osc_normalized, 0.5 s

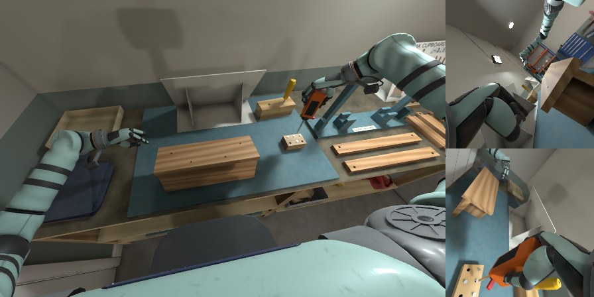R 478 -416 241, -1 -1 -100, 58 81 -1, 35, tips 12 12 104, 20 59 105, 5 60 106. L 472 202 149, 14 -63 -77, -16 75 -64, 0, tips 18 -37 68, 14 -40 104, 5 -36 63. Base. Head -10 52. Camera 103 -14 595, 55 -11 -83, -17 -98 1

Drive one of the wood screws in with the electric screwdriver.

[-0.218, -0.053, -0.021, 0.003, 0.002, 0.263, 0.50, 0.000, 0.000, 0.000, 0.000, 0.000, 0.000, 0.000, 0.000, 0.000, 0.001, -0.002, 0.000, 0.000, 0.000, 0.000, 1.00, 0.000, 0.000, 0.000, 0.000, 0.000, 0.000, 0.000, 0.000, 0.000, 0.000, 0.000, 0.000, 0.000, 0.000]
